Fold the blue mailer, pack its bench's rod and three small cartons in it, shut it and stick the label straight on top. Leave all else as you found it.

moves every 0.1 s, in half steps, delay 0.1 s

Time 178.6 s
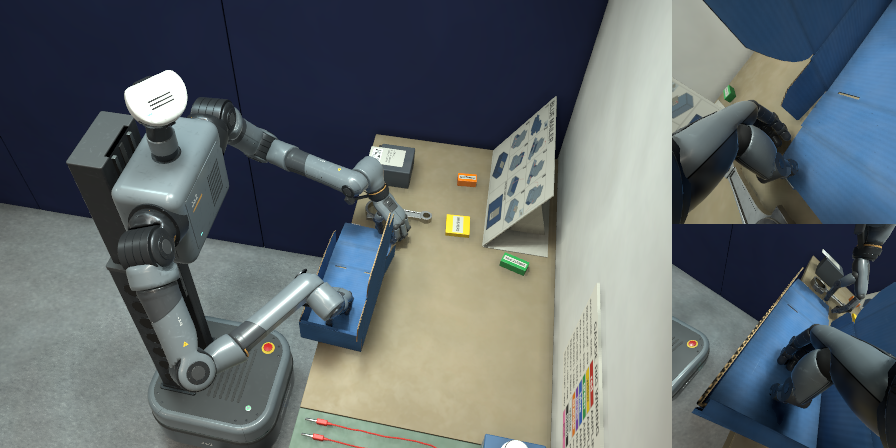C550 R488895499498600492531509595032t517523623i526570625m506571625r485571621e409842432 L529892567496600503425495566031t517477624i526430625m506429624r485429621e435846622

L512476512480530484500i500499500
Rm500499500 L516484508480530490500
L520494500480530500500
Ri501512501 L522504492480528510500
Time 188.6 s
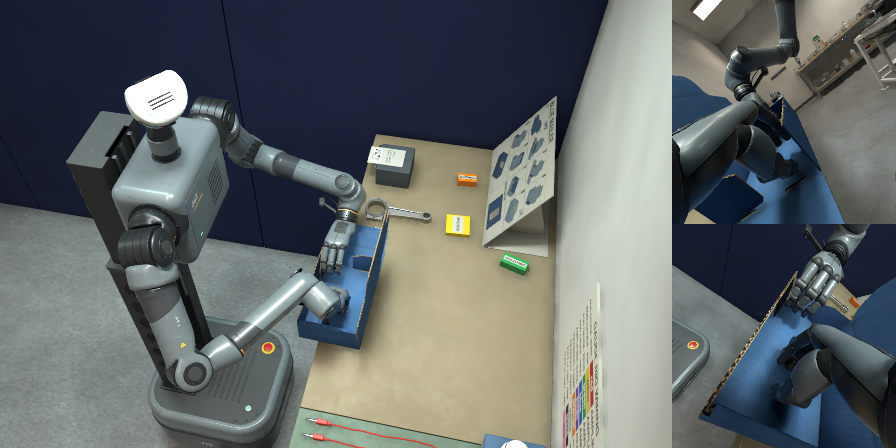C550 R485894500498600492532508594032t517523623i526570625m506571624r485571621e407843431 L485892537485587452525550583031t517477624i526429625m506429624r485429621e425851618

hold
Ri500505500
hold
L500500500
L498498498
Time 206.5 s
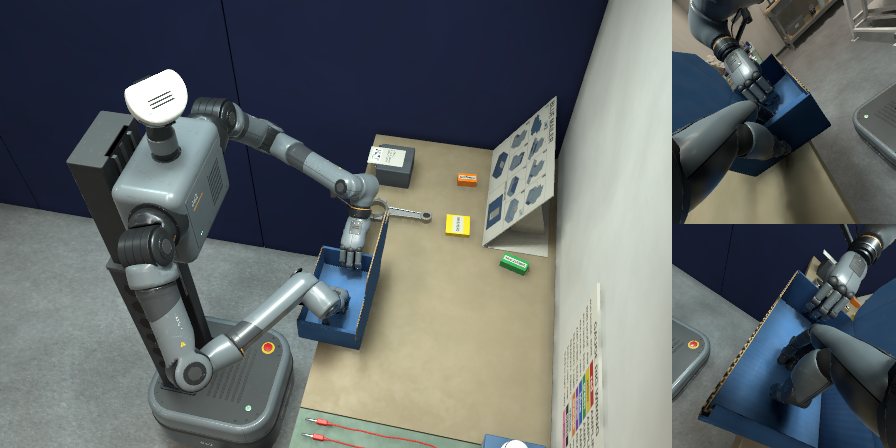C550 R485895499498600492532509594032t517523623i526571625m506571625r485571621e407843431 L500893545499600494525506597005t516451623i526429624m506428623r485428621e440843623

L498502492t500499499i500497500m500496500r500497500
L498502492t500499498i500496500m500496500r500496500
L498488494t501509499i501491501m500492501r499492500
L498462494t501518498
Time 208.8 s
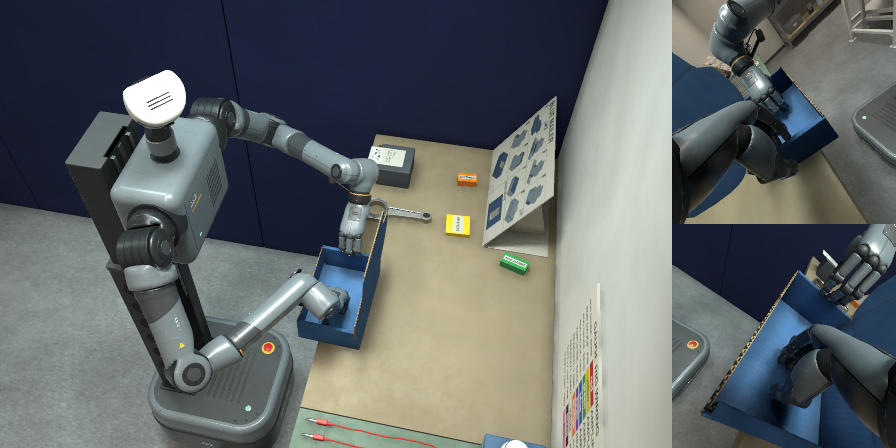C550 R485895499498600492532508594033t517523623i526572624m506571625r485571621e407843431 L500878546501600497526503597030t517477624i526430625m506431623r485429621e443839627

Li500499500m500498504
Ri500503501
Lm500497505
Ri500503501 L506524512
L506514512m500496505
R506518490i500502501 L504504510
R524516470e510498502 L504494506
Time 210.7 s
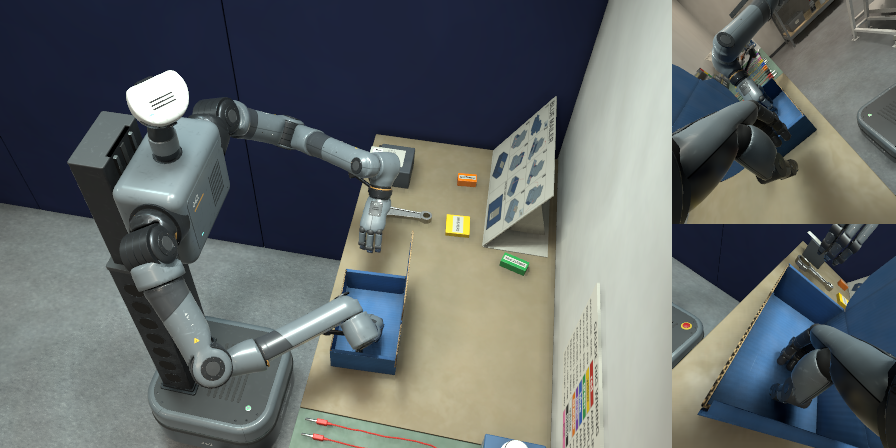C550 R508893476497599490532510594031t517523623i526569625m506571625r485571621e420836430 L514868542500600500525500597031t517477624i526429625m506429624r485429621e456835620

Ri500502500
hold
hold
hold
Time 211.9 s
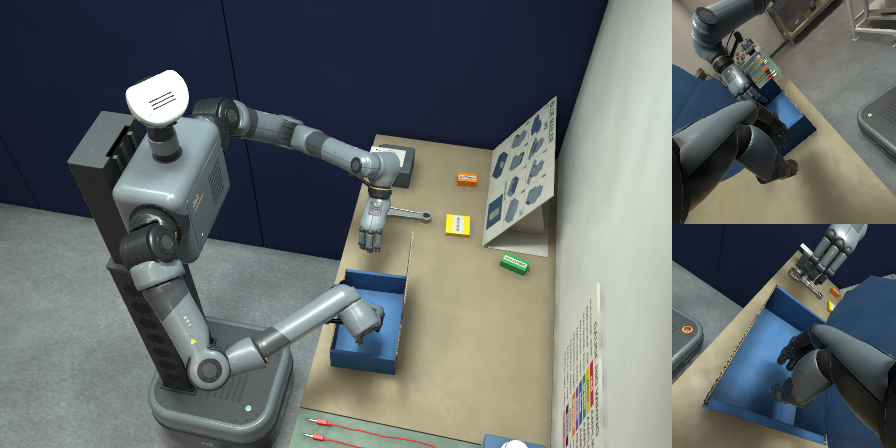C550 R507877474498600491530509595032t517523623i526571625m506571625r485571621e420831426 L514868543500600500525500597031t517477624i526429625m506429624r485429621e456835620

R489478404514478498500
R490506426510486498500
R494524460
R496528486
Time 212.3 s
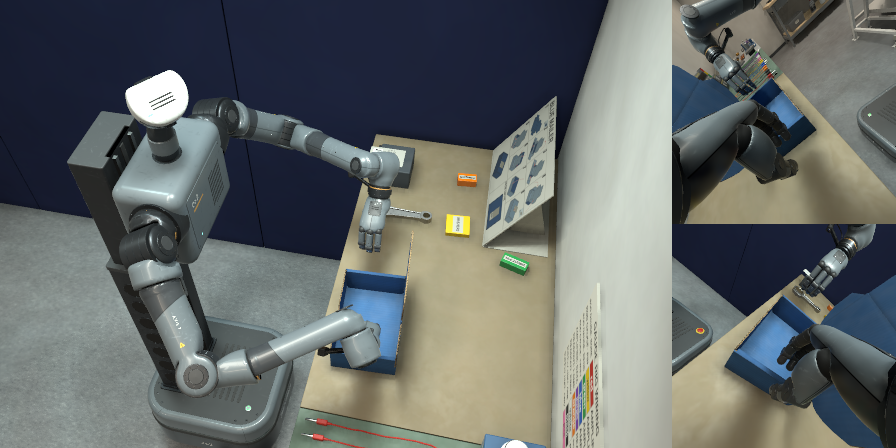C550 R505872457500600500517500598032t517523623i526571625m506571625r485571621e417827421 L513868542500600500525500597031t517477624i526429625m506429624r485429621e456835620

R498524498
R500522500
R500522498
R500530496
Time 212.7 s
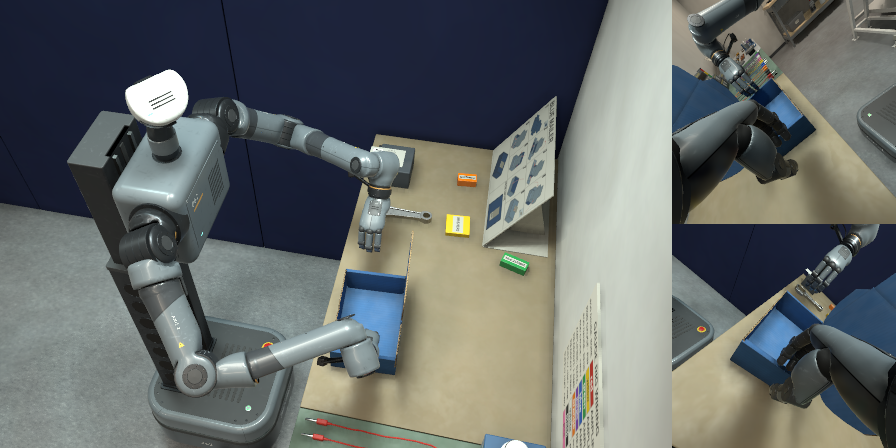C550 R505876455501600501517499599031t517523623i526569624m506571625r485571621e416828421 L513868543500600500525500597031t517477624i526429625m506429624r485429621e456835620

R500538496
Ri500503501
hold
Ri500505502
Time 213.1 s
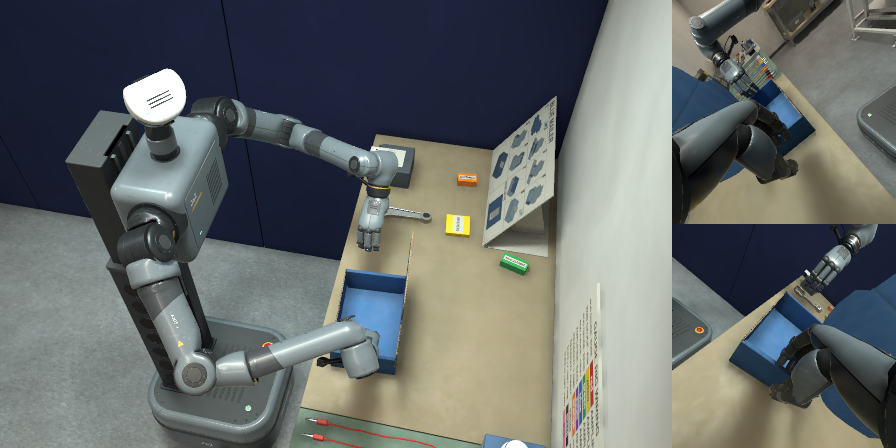C550 R505877456501600502517498599030t517523623i525568623m506569624r485571621e417828422 L513868543500600500525500597031t517477624i526429625m506429624r485429621e456835620

Rm500503501
Ri501506502
Ri501507502m500504502 Lt500504501i500495502m500498501r500501500
L506502496t500514502i501485502m500489502r501511495
Ri501507503 Lt500526500i503472500m500476502r502528475
Ri501508503m500504502 Lt500530498i503472498m500474501r502528459
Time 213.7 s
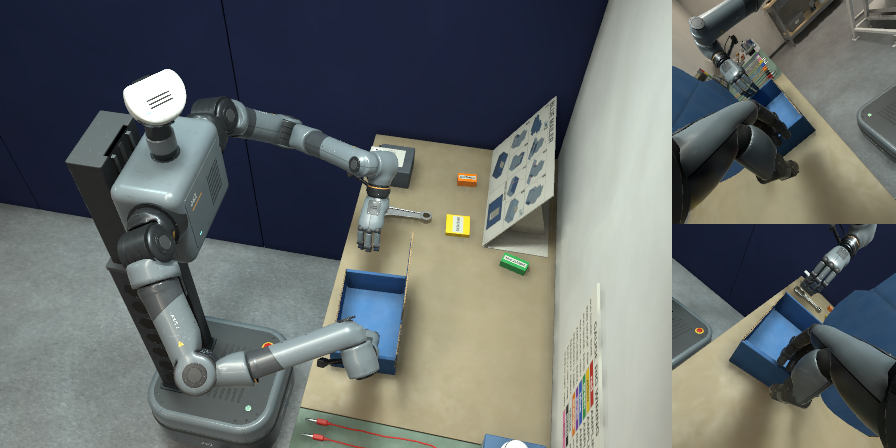C550 R505877456501600503517497599030t517523623i525568624m506570624r485571621e417828422 L513868543500600500525500597040t517481625i526424626m506426625r485431620e456835620

R500536494 Lt500523496i502482497m500474498r501518455
Ri501508502 Li501490498r500505473
Ri501509502 Lr500499487
Lr500500494
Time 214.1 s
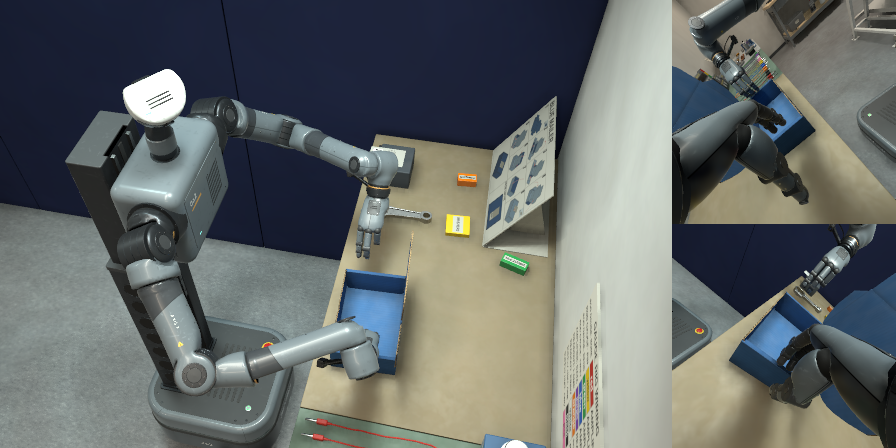C550 R505876456501600503517497599031t517523623i526569625m506571625r485571621e417828422 L513868543500600500525500597096t516511622i529397624m506396625r487460573e456835620

hold
hold
R496500488494506502500i501509501 L524514536t500490502i499508501m500503500
R492470480494512502500 L542524574t500484502i499514501m500509500
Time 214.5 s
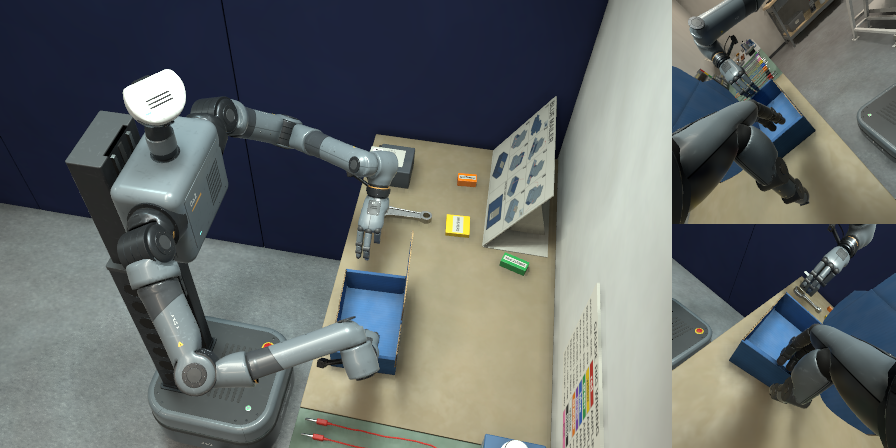C550 R505876456501600503517497599031t517523623i526569625m506571625r485571621e417828422 L513868543500600500525500597096t516512621i529394623m506393625r487460567e456835620

R490460474494522500500i500501500 L545524592t500481502i498516501m500512500
R484468468496530500500i500495499m500498499 L539520594t500486500i499513500m500512500
R478484462498534500500i499493499 L535522594t500495500i499506500m500512500
R480490458500536500500m500498499 L537524592t500495500i499506500m500512500
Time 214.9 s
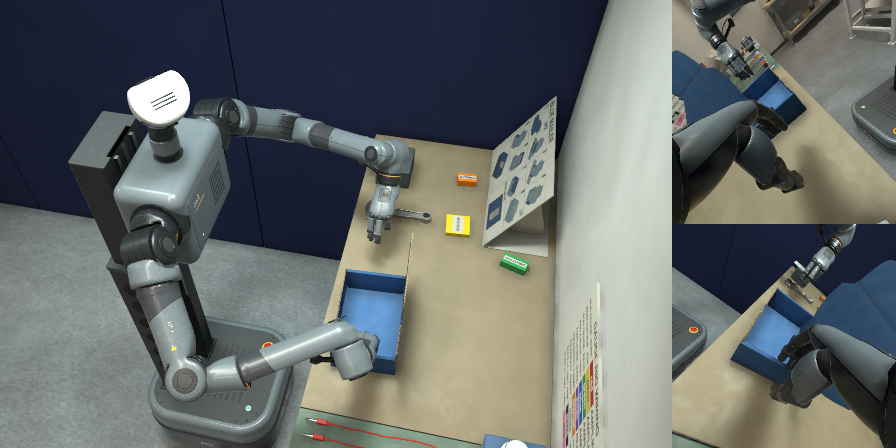C550 R503871450500600500531500595036t517523623i526576626m506573626r485571621e410827418 L522873561500600500525500597070t517494624i527411625m506404624r487460567e455833625

R482494456500536500500 L541524592502498500500t500495500i500503500m500501500
R484494458500534500500m500499500 L546524590t501486499i499507500m500502500r500500498
R482494462500534500500 L541524592t500499500i500502500m500504500r500500501
R480492462500534500500 L538522586t500496500i500504500r500500499
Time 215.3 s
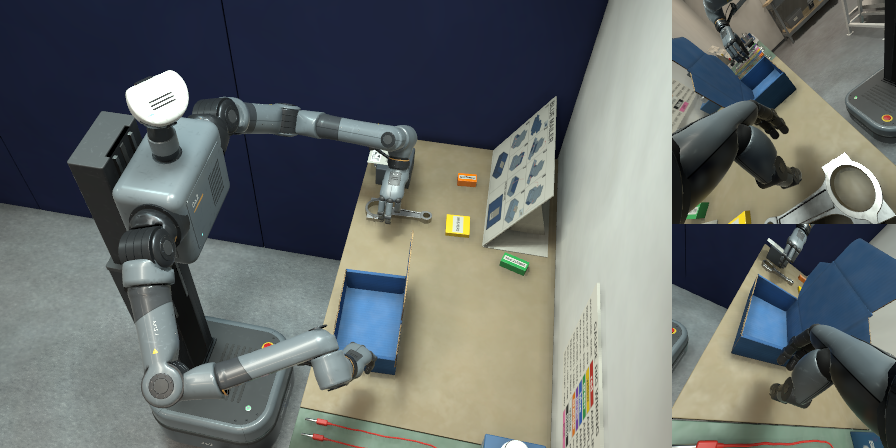C550 R499869441500600500555500583032t517523623i526571625m506571625r485571621e399825414 L530878580500600500525500597056t517487623i527417624m506412625r487460566e456829627

R480492460500534500500 L522512554t500506500i500499500r500500501
R484494462500532500500 L508504516
R490498476500520500500 Lt500504500
R496500492
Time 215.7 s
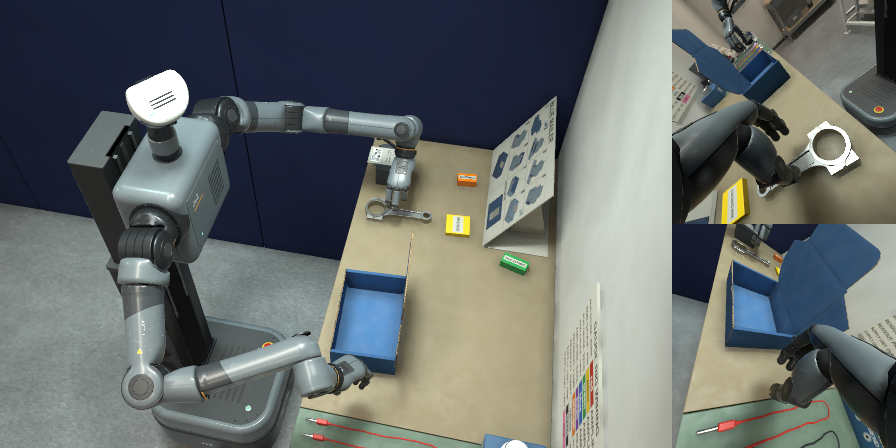C550 R495867433500600500575500567032t517523623i526571625m506571625r485571621e390824412 L535881593500600500525501597053t517488623i527418624m506417625r487460566e459827627

hold
L500502502
hold
hold
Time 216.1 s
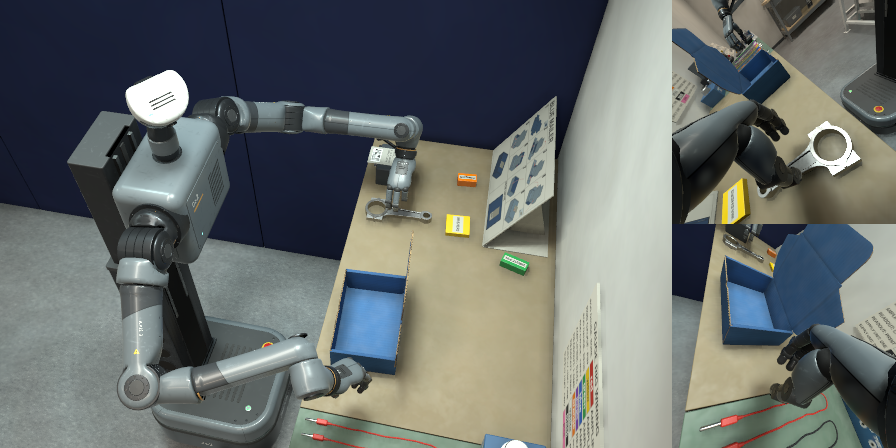C550 R494867432500600500576500564032t517523623i526571625m506571625r485571621e389824412 L535881592500600500525500597055t517489623i527418624m506417625r487460567e459827627

R498500498
R498502498
R498502498
hold
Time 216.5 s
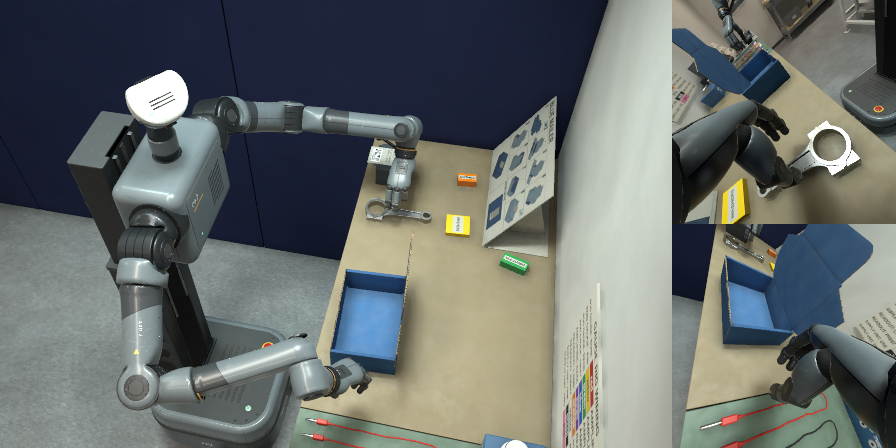C550 R494867431500600500576500565032t517523623i526571625m506571625r485571621e389824412 L535881592500600500525500597055t517489623i527418624m506417625r487460567e459827627

hold
L498530500500498500500
L498558502500494500500
L498568502
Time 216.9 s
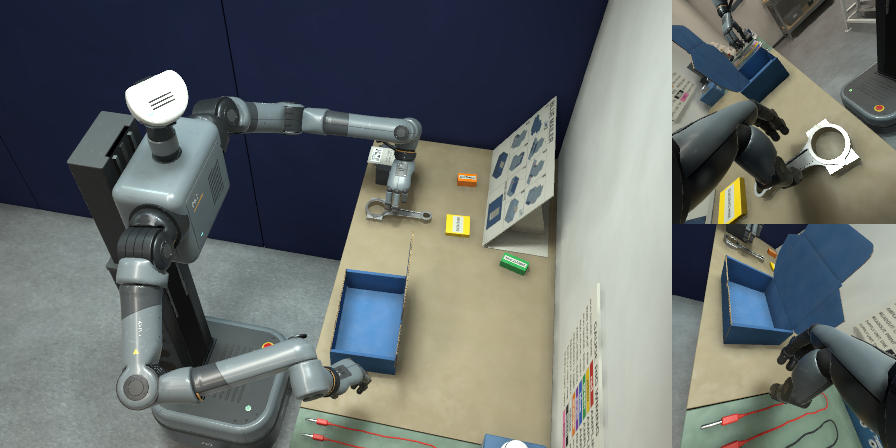C550 R494867431500600500576500565032t517523623i526571625m506571625r485571621e389824412 L535887592500600500523500597055t517489623i527418624m506417625r487460567e458829626

L500558502
L500542500
L500526500
L500514500
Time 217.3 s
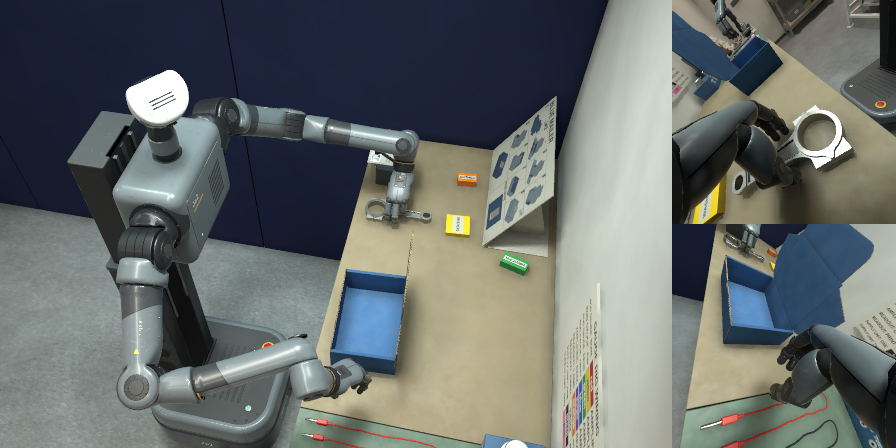C550 R494867431500600500576500565032t517523623i526571625m506571625r485571621e389824412 L535896593500600500522500598055t517489623i527418624m506417625r487460567e459831623

hold
L500500500
hold
Lt500496500i500503500m500503500
Lt500494500i500505500m500505500
Lm500505500
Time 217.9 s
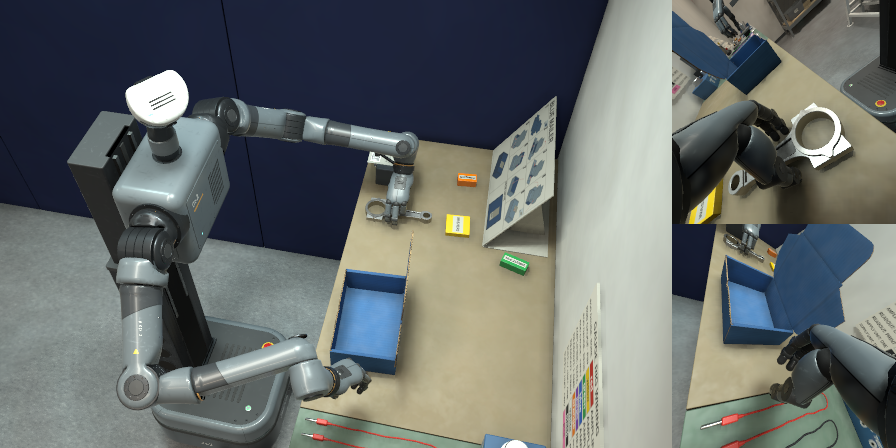C550 R494867431500600500576500565032t517523623i526571625m506571625r485571621e389824412 L535897593500600500522500598054t517489623i527418624m506418625r487460567e459831622

Lt500495500i500505500m500505500
Lt500496500i500505500m500505500
Li500505500m500505500
Lt500497500i500505500m500505500
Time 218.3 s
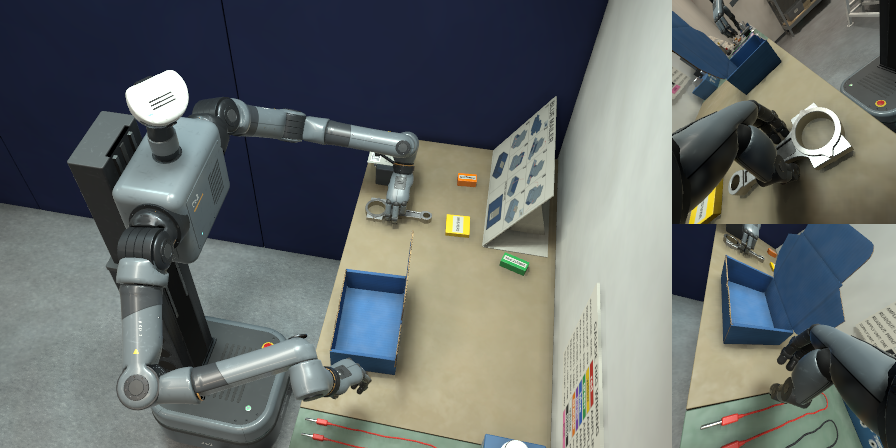C550 R494867431500600500576500565032t517523623i526571625m506571625r485571621e389824412 L535897593500600500522500598042t517482623i526424624m506424625r487460567e459831622

Lt500496500i500504500m500505500
Li500504500m500505500
Lt500496500i500504500m500505500
Lt500496500i500504500m500505500
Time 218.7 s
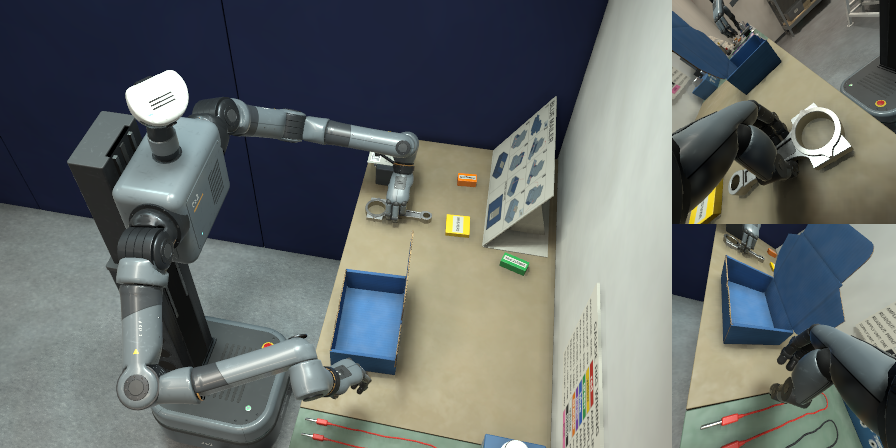C550 R494867431500600500576500565032t517523623i526571625m506571625r485571621e389824412 L535897593500600500522500598032t517479623i526430624m506430625r487460567e459831622

Lt500499500i500501500m500501500
Lt501490498i500505499m500505498r500500499
Lt502479494i499509497m500509496r500500497
Lt503471491i499513496m500513494
L500490500i499513496r500500497
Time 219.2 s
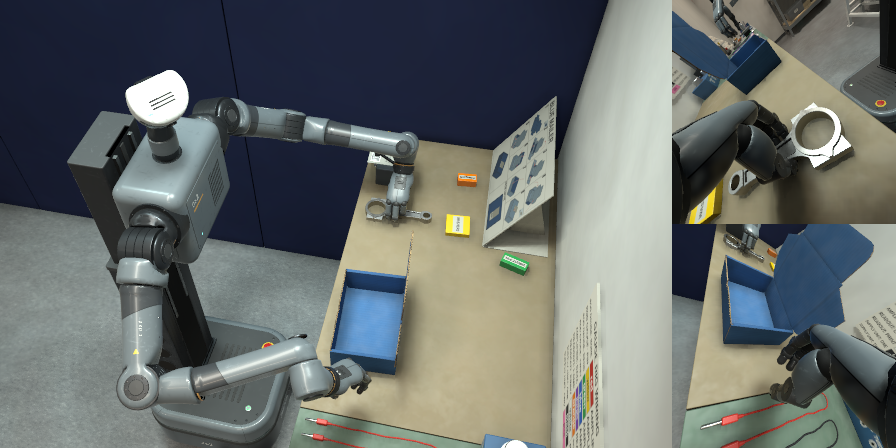C550 R494867431500600500576500565032t517523623i526571625m506571625r485571621e389824412 L535897593500600500522500598027t517476623i525432624m506433624r487460565e459831622

L498480500i499514496m500514494r500500497
L500466500m500514495r500500497
L498456500t503472491r500500497
L498444498
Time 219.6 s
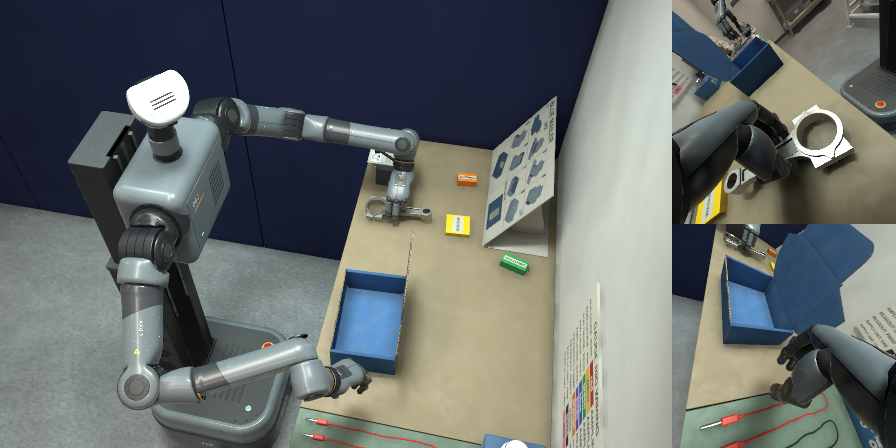C550 R494867431500600500576500565032t517523623i526571625m506571625r485571621e389824412 L535893593500600500522500598027t517476623i525432624m506433624r487460561e458830624

L498444498r500499497
L500462500
L500484500
Lr500499498
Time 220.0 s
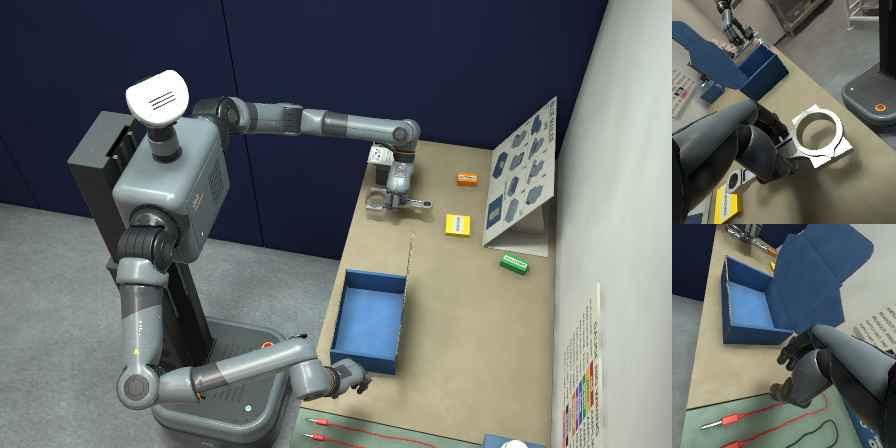C550 R494867431500600500576500565032t517523623i526571625m506571625r485571621e389824412 L535885593500600500522500598027t517476623i525432624m506433625r487459558e457828627

hold
hold
hold
L498494498
hold
